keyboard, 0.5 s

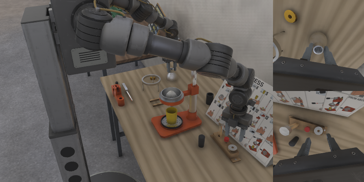R 362 854 927, 0 100 0, 74 0 -67, 52. L 168 907 1625, 1 100 0, 89 -1 46, 36. Base. Camera 973, -4 54 84, 100 6 0

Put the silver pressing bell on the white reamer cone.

L> r3 x36
